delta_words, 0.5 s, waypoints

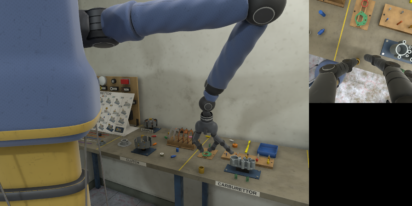R 245 509 1087, 2 98 19, 95 4 -31, 70, tips 0 -20 177, 15 18 178, -15 126 155. Base. Camera 632, -1 22 97, 100 4 0

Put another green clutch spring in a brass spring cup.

R right 112 down 14 near 87 tipnear 2 cw 16 tipright 1 close 1t500500500i500500500m500500500 B500500500
